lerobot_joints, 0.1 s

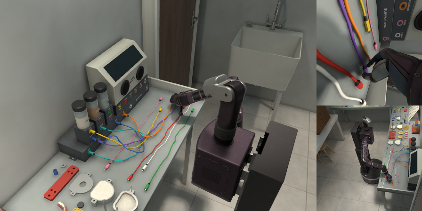R joints 80 77 -111 93 20 -49 46, 474 -528 16, -2 -65 -76, 100 -2 0, 10, tips 13 24 104, 13 55 105, 6 36 62, -8 34 55, -18 33 50. Torso joints 664. Base. Camera -82 630 1012, 41 -67 -62, -85 -52 0
{"j1.pos": 79.6, "j2.pos": 77.5, "j3.pos": -111.3, "j4.pos": 93.2, "j5.pos": 19.7, "j6.pos": -49.1, "j7.pos": 46.1, "grip.pos": 12, "thumb_x.pos": 12.6, "thumb_y.pos": 23.5, "thumb_z.pos": 104.2, "index_x.pos": 13.0, "index_y.pos": 54.9, "index_z.pos": 105.0, "middle_x.pos": 5.6, "middle_y.pos": 36.5, "middle_z.pos": 62.2, "ring_x.pos": -8.3, "ring_y.pos": 33.7, "ring_z.pos": 55.3, "little_x.pos": -17.8, "little_y.pos": 32.6, "little_z.pos": 50.2, "t1.pos": 664.3, "forward.pos": 0.0, "left.pos": 0.0, "turn_left.pos": 0.0}

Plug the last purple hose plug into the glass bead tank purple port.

{"j1.pos": 78.7, "j2.pos": 77.0, "j3.pos": -111.3, "j4.pos": 92.5, "j5.pos": 19.0, "j6.pos": -48.4, "j7.pos": 47.1, "grip.pos": 12, "thumb_x.pos": 12.4, "thumb_y.pos": 23.3, "thumb_z.pos": 104.1, "index_x.pos": 13.3, "index_y.pos": 55.5, "index_z.pos": 105.1, "middle_x.pos": 5.5, "middle_y.pos": 36.4, "middle_z.pos": 62.0, "ring_x.pos": -8.4, "ring_y.pos": 33.3, "ring_z.pos": 55.5, "little_x.pos": -17.1, "little_y.pos": 32.6, "little_z.pos": 50.1, "t1.pos": 664.3, "forward.pos": 0.1, "left.pos": 0.0, "turn_left.pos": 0.0}
